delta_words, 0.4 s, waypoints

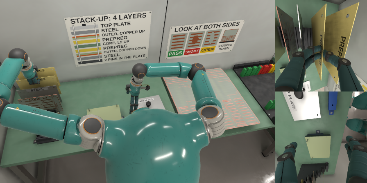R -11 929 741, -18 98 -3, 21 1 -98, 126, tips 0 -75 146, 12 74 147, -12 74 147. L -520 832 805, -8 94 33, -20 -34 92, 0, tips 0 8 145, 12 -7 147, -12 -7 146. Base. Camera 1115, 2 75 66, 100 -3 0

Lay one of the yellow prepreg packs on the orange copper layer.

R right 0i500500500m500500500 L left 1 up 17 away 2 tipnear 11 tipright 2t500488494i500509496m500509496 B500500500
